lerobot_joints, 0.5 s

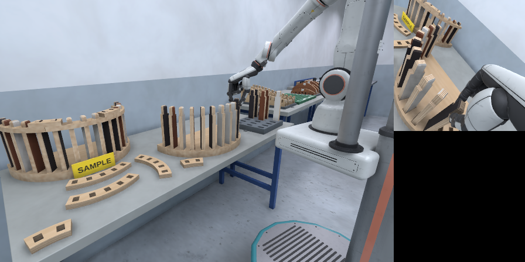R joints -2 -8 136 46 33 -89, 498 122 201, 4 3 -100, 77 63 5, 6, tips 22 48 176, 22 87 178, 10 64 89, -14 61 79, -32 60 72. Torso joints 531. Base. Camera -341 849 402, 83 -47 -31, -50 -87 -2
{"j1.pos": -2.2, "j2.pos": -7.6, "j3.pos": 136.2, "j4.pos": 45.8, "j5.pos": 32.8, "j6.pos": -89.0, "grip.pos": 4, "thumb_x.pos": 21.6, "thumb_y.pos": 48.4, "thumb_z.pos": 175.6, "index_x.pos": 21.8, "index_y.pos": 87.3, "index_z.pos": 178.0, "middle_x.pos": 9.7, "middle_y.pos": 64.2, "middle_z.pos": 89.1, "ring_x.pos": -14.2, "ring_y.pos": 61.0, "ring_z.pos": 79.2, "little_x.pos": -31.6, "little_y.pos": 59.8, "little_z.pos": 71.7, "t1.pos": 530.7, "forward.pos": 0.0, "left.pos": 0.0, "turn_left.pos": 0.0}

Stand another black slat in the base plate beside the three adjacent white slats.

{"j1.pos": -2.2, "j2.pos": -6.4, "j3.pos": 137.1, "j4.pos": 49.6, "j5.pos": 31.4, "j6.pos": -92.5, "grip.pos": 0, "thumb_x.pos": 23.1, "thumb_y.pos": 59.9, "thumb_z.pos": 172.1, "index_x.pos": 23.8, "index_y.pos": 75.3, "index_z.pos": 174.0, "middle_x.pos": 9.6, "middle_y.pos": 64.1, "middle_z.pos": 89.6, "ring_x.pos": -14.4, "ring_y.pos": 61.6, "ring_z.pos": 79.5, "little_x.pos": -31.1, "little_y.pos": 59.8, "little_z.pos": 71.7, "t1.pos": 530.8, "forward.pos": 0.0, "left.pos": 0.3, "turn_left.pos": 0.0}
